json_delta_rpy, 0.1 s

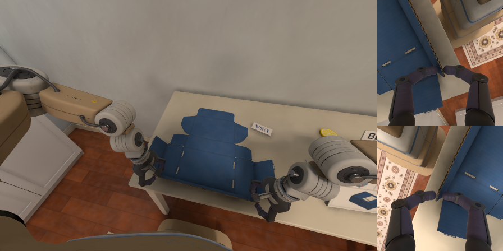R 293 -177 824, 0 19 -98, 92 38 8, 10, tips 0 -15 130, 0 12 131. L 302 189 823, -1 -19 -98, -90 43 -7, 10, tips 0 14 130, 0 -12 131. Base. Camera 120 18 1370, 65 15 -75, 22 -98 0

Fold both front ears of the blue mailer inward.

{"right": {"grip": 0.00, "thumb": {"thumb_x": 0.0, "thumb_y": 1.1, "thumb_z": 0.0}, "index": {"index_x": 0.0, "index_y": -1.4, "index_z": 0.0}}, "left": {"position": {"x": 1.1, "y": 0.1, "z": -0.2}, "grip": 0.01, "index": {"index_x": 0.0, "index_y": 1.4, "index_z": 0.0}}}
